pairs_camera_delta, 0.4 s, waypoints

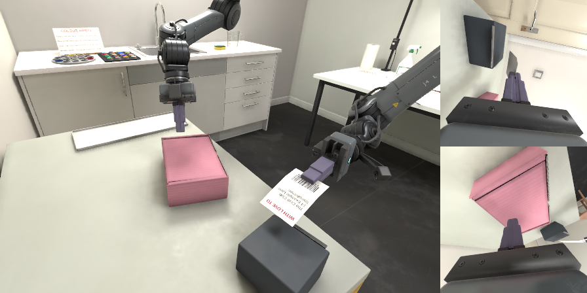R -113 -52 687, 6 100 5, 100 -6 -3, 0. L 180 65 485, -76 43 -49, -7 -80 -59, 0. Base. Camera 441, 4 -86 -51

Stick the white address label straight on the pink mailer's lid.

R: position x=-7 y=+1 z=-1 rotation rx=+1.9 ry=+16.8 rz=+5.6 grip=+1 | L: position x=-58 y=-26 z=+43 rotation rx=-0.2 ry=+5.3 rz=+3.1 grip=-1 | base forward=+0 left=+0 turn_left=+0.0
